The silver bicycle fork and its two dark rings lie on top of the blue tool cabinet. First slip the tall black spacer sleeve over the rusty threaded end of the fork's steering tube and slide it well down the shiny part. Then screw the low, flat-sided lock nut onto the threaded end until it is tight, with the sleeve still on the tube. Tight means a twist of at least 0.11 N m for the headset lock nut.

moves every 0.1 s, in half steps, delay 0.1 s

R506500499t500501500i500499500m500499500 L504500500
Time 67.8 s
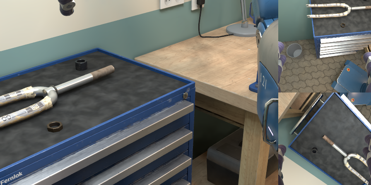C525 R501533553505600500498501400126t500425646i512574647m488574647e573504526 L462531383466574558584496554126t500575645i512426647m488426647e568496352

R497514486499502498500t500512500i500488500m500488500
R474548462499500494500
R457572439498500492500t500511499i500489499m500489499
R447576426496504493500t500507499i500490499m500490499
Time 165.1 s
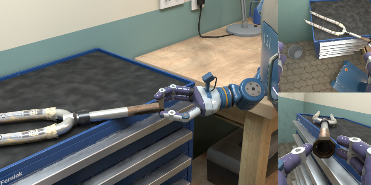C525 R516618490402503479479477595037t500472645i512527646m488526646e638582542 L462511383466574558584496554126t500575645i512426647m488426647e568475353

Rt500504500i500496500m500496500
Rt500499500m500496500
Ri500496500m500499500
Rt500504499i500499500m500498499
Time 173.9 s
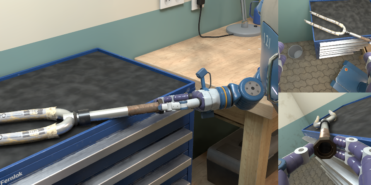C525 R515618490402503479483548586028t500477645i512522646m488522646e638583542 L462511383466574558584496554126t500575645i512426647m488426647e568475353

R507500505391504477500
R507500505392502476500
R507502505391504477500
R507502505391504477500
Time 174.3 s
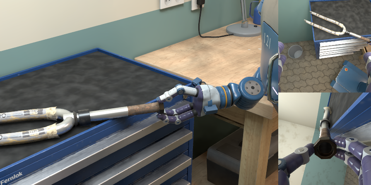C525 R515618490402503479498597522028t500477645i512523646m488522646e637582543 L462511383466574558584496554126t500575645i512426647m488426647e568475353

R506500503391504477500
R506500503393504477500
R507500505392504478500
R506502506391504477500
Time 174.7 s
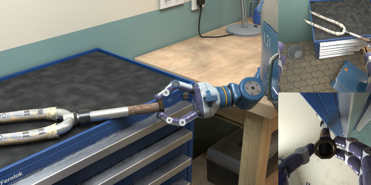C525 R515618490402503479514581443028t500477645i512523646m488522646e638583542 L462511383466574558584496554126t500575645i512426647m488426647e568475353

R507502505393504477500
R506500503392504476500
R506502503393504477500
R507502505393504477500
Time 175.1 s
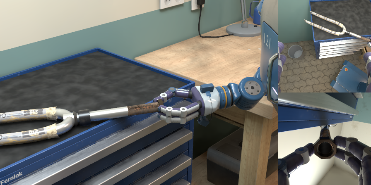C525 R515618490402503479521509403028t500477645i512523646m488522646e638583542 L462511383466574558584496554126t500575645i512426647m488426647e568475353

R507502505393502477500
R506502503393502477500
R507502505391504477500
R507500505391504477500
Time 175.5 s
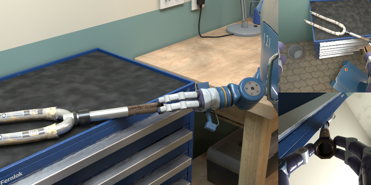C525 R515618490402503479514432428028t500477645i512522646m488522646e638583542 L462511383466574558584496554126t500575645i512426647m488426647e568475353

R506500503393504477500
R506500503393504477500
R507502505391504477500
R507504505391502477500
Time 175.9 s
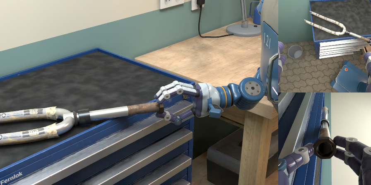C525 R515618490402503479497400501028t500477645i512522646m488522646e639583541 L462511383466574558584496554126t500575645i512426647m488426647e568475353

R505506504399502479500t500516494i500487496m500488496
R506506503435502486500t500505498i500496499m500496499
Rt500499500i500501500m500501500
Rt500497500i500503500m500503500
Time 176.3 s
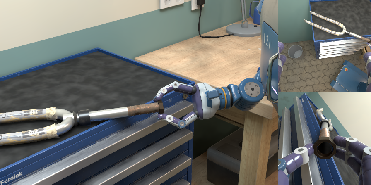C525 R515618490402503479486419557030t500476645i512523646m488522646e639584541 L462511383466574558584496554126t500575645i512426647m488426647e568475353

Rt500495500i500505500m500505500
Rt500494500i500506500m500506500
Ri500505500m500506500
Rt500498500m500503500
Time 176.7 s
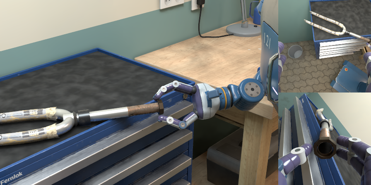C525 R515618490402503479485419557041t500470645i512528646m488528646e639584541 L462511383466574558584496554126t500575645i512426647m488426647e568475353

R507502505508500502500i500501500
R506502506547500510500
R506502506588500517500
R506502503607498523500
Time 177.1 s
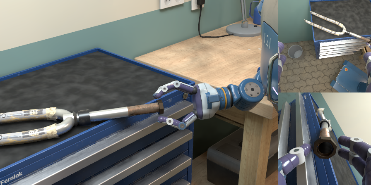C525 R515618490402503479490407536044t500469645i512530646m488530646e639584541 L462511383466574558584496554126t500575645i512426647m488426647e568475353

R506502503609496523500
R507504505611498522500
R507504505609498523500
R507502505608498524500
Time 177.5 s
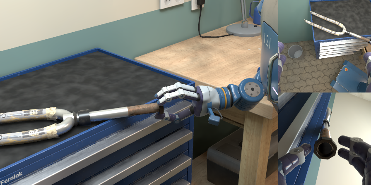C525 R515618490402503479507410456044t500469645i512530646m488530646e639584540 L462511383466574558584496554126t500575645i512426647m488426647e568475353

R507502505609498523500
R506502503608498522500
R505502504608498522500
R506502506609498523500
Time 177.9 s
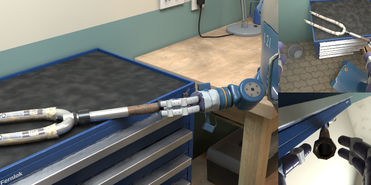C525 R515618490402503479519474405044t500469645i512530646m488530646e639584540 L462511383466574558584496554126t500575645i512426647m488426647e568475353

R507502505609498523500
R507504505609498523500
R507502505607498523500
R507502505608498522500
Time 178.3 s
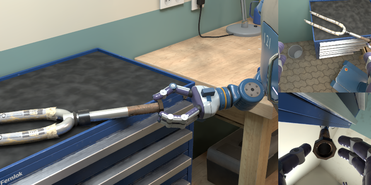C525 R515618490402502479519555419044t500469645i512530646m488530646e639584540 L462511383466574558584496554126t500575645i512426647m488426647e568475353

R506502503608498522500
R506502503609496523500
R507502505609496523500
R507504505612498524500
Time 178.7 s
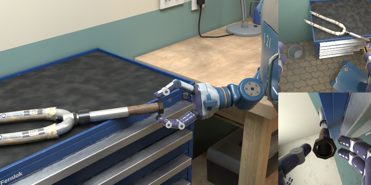C525 R515618490402503479506599486044t500469645i512530646m488530646e639584541 L462511383466574558584496554126t500575645i512426647m488426647e568475353

R507504505610498525500
R507502505610498525500
R507502505608498522500
R505502504611498522500
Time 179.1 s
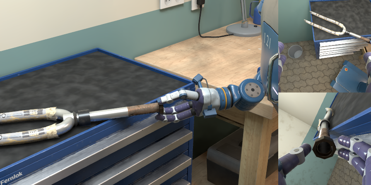C525 R515618490402502479489577563044t500469645i512530646m488530646e639584540 L462511383466574558584496554126t500575645i512426647m488426647e568475353

R505502504609496523500
R507502505610498525500
R507502505601498521500
R506502503564498512500
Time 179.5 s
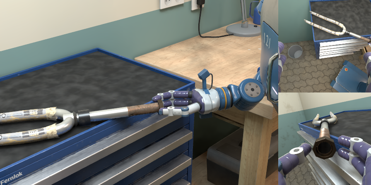C525 R515618490402502479480504598044t500469645i512530646m488530646e639584540 L462511383466574558584496554126t500575645i512426647m488426647e568475353

R506502503524500505500
hold
hold
R510504506
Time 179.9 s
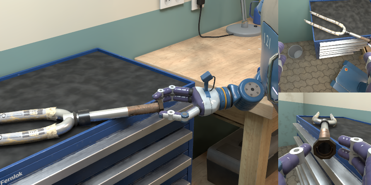C525 R515618490402503479479484597044t500469645i512530646m488530646e639584540 L462511383466574558584496554126t500575645i512426647m488426647e568475353

R511504508t500504500i500495500m500496500
hold
Rt500504500i500495500m500496500
R507502505t500504500i500495500m500496500
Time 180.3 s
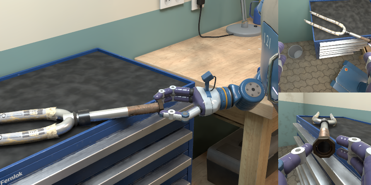C525 R516618490402502479479484597037t500472645i512526646m488527646e639583541 L462511383466574558584496554126t500575645i512426647m488426647e568475353

Rt500504500i500495500m500496500
Rt500499500i500495500m500496500
Ri500501500m500496500
Ri500501500m500496500
Rm500496500
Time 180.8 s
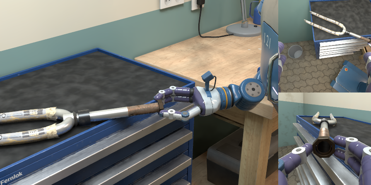C525 R516618490402502479479484597034t500472645i512524647m488522646e639583541 L462511383466574558584496554126t500575645i512426647m488426647e568475353

Rt500505499i500495499m500497499
Rt500514496i500488497m500491497
Rt500516495i500487496m500489496
R506502503495500498500t500518494i500485495m500487495
R507500505458500491500t500520493i500483494m500485495
R507496505420502483500t500522492i500482494m500484494
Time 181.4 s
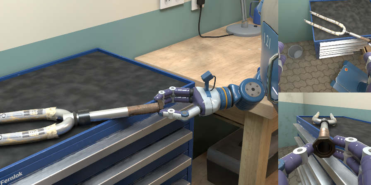C525 R516618490402503479479491597029t500475645i512522646m488520646e639583541 L462511383466574558584496554126t500575645i512426647m488426647e568475353

R507496505403504479500t500523491i500481493m500483494
R509498504400504478500t500526489i500479492m500480493
R509500504399504479500t500529487i500476490m500478491
R507500505399504479500t500530486i500475490m500476490
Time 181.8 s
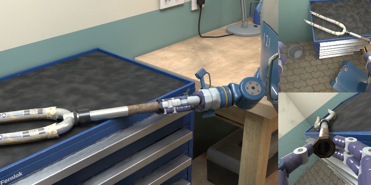C525 R516618490402503479485561578028t500476645i512521646m488520646e637581543 L461511383466574558584496554126t500575645i512426647m488426647e568475353

R507500505399504479500
R506500503399502479500
R506500503399502479500
R507500505400504478500
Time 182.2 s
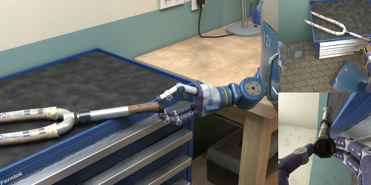C525 R516618490402503479500599513028t500476644i512522646m488520646e638582543 L462511383466574558584496554126t500575645i512426647m488426647e568475353

R506500503401504480500
R506500503401504480500
R507500505399504479500
R506502506401502480500
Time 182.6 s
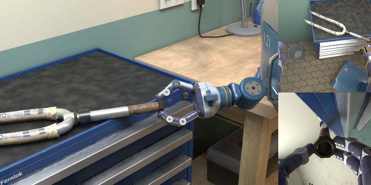C525 R516618490402503479515579441028t500476644i512522646m488520646e638582542 L462511383466574558584496554126t500575645i512426647m488426647e568475353

R506502506399502479500
R507500505399504479500
R506500503399504479500
R506500503409504480500
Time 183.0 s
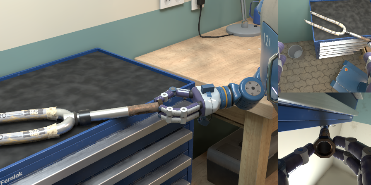C525 R516618490402503479521512403028t500476644i512522646m488520646e637582543 L461511383466574558584496554126t500575645i512426647m488426647e568475353

R507500505443502488500
R507500505479502496500
R506502506
hold
